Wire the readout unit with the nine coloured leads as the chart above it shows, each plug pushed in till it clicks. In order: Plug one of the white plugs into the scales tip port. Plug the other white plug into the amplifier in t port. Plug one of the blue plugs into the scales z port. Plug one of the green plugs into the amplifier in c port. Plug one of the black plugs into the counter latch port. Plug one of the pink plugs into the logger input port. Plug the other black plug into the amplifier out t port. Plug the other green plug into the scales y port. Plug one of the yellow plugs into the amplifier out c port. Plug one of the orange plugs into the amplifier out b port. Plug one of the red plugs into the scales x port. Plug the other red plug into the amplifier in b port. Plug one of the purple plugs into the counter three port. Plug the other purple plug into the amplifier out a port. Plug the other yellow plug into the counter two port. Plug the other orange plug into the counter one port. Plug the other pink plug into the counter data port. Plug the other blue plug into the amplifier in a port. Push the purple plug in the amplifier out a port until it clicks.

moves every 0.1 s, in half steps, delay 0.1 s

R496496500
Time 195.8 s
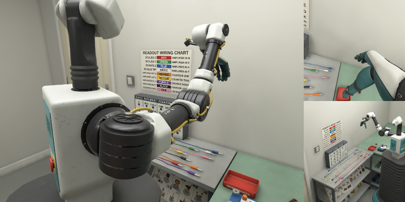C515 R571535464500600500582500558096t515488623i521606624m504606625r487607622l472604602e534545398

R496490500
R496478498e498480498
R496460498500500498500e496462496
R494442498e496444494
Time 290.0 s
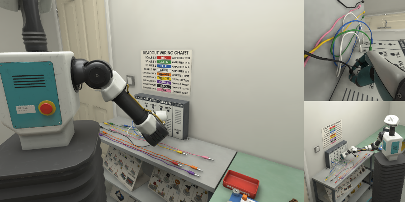C515 R510635548542571557420500559008t515531624i515563626m506545563r490543556l478541552e502584430

R487460483m500499507r500497504l500499504
R480444475i500501500m500500506r500498504l500499502
R476428469m500500506r500498504l500500502
R466420468t500501500r500500502
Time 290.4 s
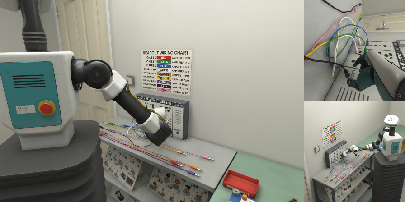C515 R508627545542571557420500560026t515519624i515575625m506543571r490540562l478540556e506581426

R454416473r500500502
R437424482r500500502l501500502
R424438495r500500502
R430460503
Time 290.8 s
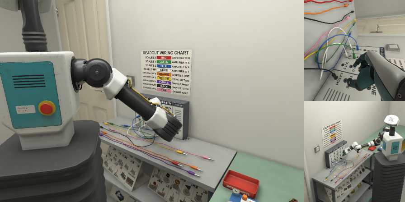C515 R499612540542571557420500559025t515519624i515575625m506544574r490540565l478540558e514575422

R460480505
R488494503
hold
hold
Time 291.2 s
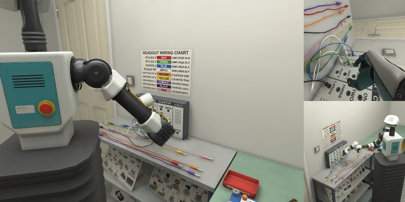C515 R490607540542571557420500560025t515519624i515575625m506544574r490540566l479539559e508580423

hold
Rt500496501i500504501
Rt500487502i500514502
Rt500477501i500524500
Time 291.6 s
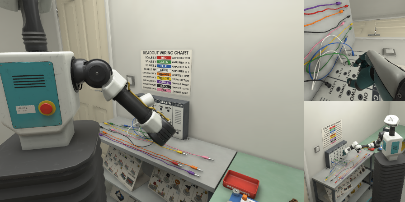C515 R490607540542571557420500560026t515519624i515576626m506544574r490540566l479539559e508580423

Rt500474498i500525497
Rt500481497
hold
hold
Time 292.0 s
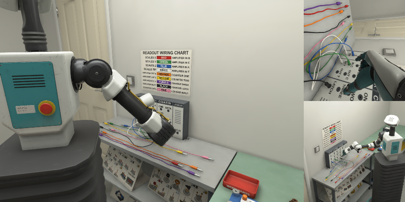C515 R490607540542571557420500559067t515491624i515603624m506544574r490540566l479539559e508580423

hold
hold
R473500512497516516500t500506501i500495501
R447502523492532535500t500516501i500483498
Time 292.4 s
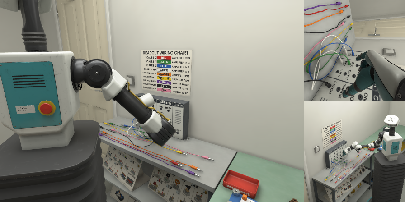C515 R490607540542571557420500560072t515488623i515605624m506544574r490540566l479539559e508580423

R430502531491540545500t500516499i500483497
R432504530491542543500t500513495i500486490
R434504528491542543500t500511488i501488485
R436504528491542543500t501510485i502489488
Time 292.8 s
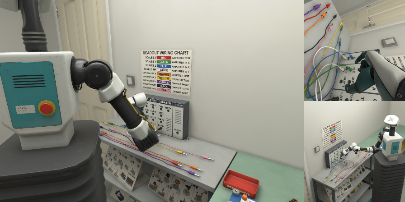C515 R479609545534584543439485578045t515505622i515586620m506544574r490540566l479539559e489592431

R438504526491540543500t501510488i502490493
R438506526491540543500t501512493i501491498
R436504526491542545500t501510497i501494499
R436504526491542543500t501510499i500495500
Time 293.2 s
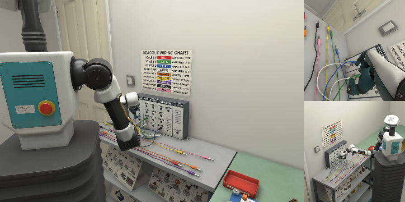C515 R465611550516594529470477592024t516519607i517572608m506544574r490540566l479539559e470597439

R436506526491542543500t500499500i500499500
R438508526491540543500t500501499i501494498m500500498r500501498l500500499
R439508524491540543500t500500499i500498500m500500501r500501500l500500501
R441512522493540541500t500503500m500500501
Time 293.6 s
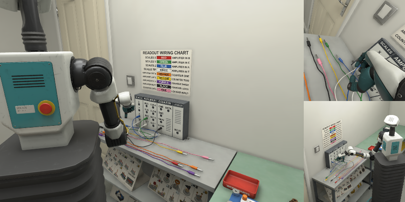C515 R452613555494598521505480598016t517524606i517567607m506544574r490540566l479539559e455596446

R445524520492538539500t500502500i500498500m500500501r500500501l500500501
R449542517492534535500t501508498i502492497m500500497r500500498l500500498
R457560515494528528500t500502499i500498499m499500500r500499500l501500500
R463576512496524526500t500500501i499503501m500500501r500500501
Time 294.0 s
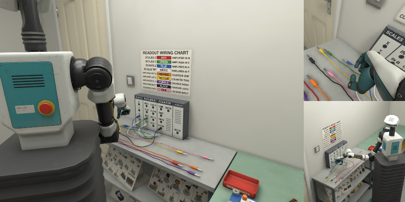C515 R440618560473594519534491594010t517529606i518563606m507544573r490541565l478539559e446595450

R465582510498522524500m500500502
R469578510497520522500t500498501
R478550505497514512500
hold
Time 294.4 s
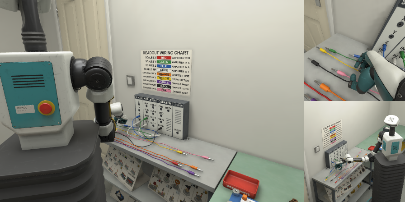C515 R432634562460589521549501587011t517529606i517565607m506544574r490540566l479539560e442594450

hold
R500496496502500500500
hold
hold
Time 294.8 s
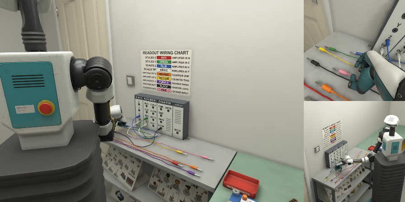C515 R431637563459588522552503586012t517528606i517565607m506544574r490541566l479539560e441594450

R481516509t500502500i500499500
R463536520500502500500t501507498i501494498m500500498r500500498l500500498
R459542521t500502499i500498499m500500499r500500499l500499500
R473532514502502500500t501507497i501493497m500500498r500500498l500500498
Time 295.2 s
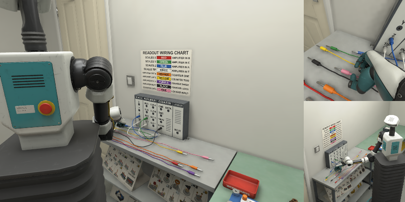C515 R428641565459588522552503585009t517530606i518564607m506544574r490541566l479539559e439592453

R486524505502502500500t500499501i500499501m500500501r500500501l500500501
R496518500t501504499i501494499m500500499r500500499l500500499
R502508504t500499501i500500501m500500501r500500501l500500501
R507504508t499498501i499502501m500500501r500500501
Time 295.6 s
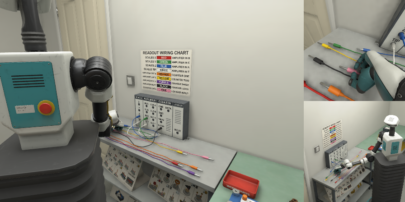C515 R425647567459588523553503585003t518534605i518559606m506544573r490540565l479539559e437590456

R504508506i499504502
R500510502
Ri500501501
hold
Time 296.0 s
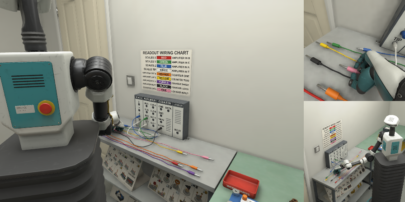C515 R426649568459588523553502585006t517532606i518562608m506544574r490540566l479539559e437589458

hold
R498502498t500504500i500495500
hold
Rt500504500i500495500
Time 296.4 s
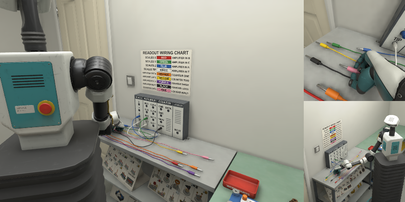C515 R426649568459588523553502585005t517532606i518561608m506544574r490540566l479539559e437589458

Rt500501499i500498499
Rt501505497i501495497m500500498r500500498l500500498
Rt501509495i502491495m500500497r500500497l501500497
Rt501510496m500500497
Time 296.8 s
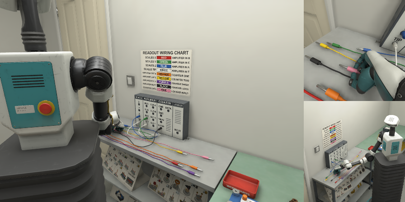C515 R426649569459588523553502585003t518534606i518559608m506544573r490540566l479539559e437589458

Rm500500497r500500497l501501497
Rm500500497r500500497
Rm500500497l500500498
Rm500500497r500500497l500500498
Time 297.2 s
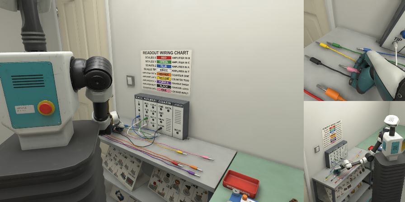C515 R425649568459588523553502585001t518535606i519558607m507544569r490540562l479540555e437589458

hold
R500498496i501491496m500500497r500501497l500501498
R500490496
R502476496500502500500
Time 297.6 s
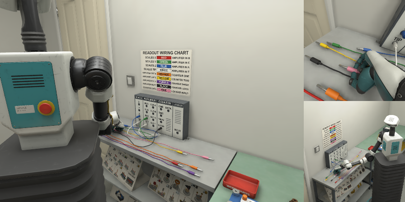C515 R426649568459588523553502585001t518535606i518558607m507544565r490541558l479541553e437589458

R512456493500508500500t501508496i502492496m500501498r499501498l500501498
R525440488500516500500t500505498i501495498
R545422481500526500500t500504498i501496498
R561408476500534500500t500505498i500495497r500502500
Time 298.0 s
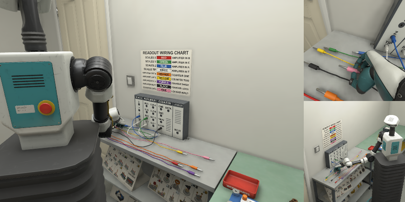C515 R429640567461588526559503580002t517534606i519558608m507545563r490542556l478542551e438591455

R574400471500540498500t501507497i501494496
R580404467500544498500t501508497i501493496r500501500
R585422458500546498500t501509496i501492496
R593444450500546498500
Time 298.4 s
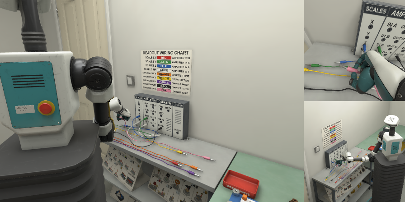C515 R445622562470588536580502561002t517535606i518558608m507545563r490543556l478542551e441594450

R602466441500546498500t501510495i502491495
R608480435500546500500
R612490431500546500500
R614492429500546498500
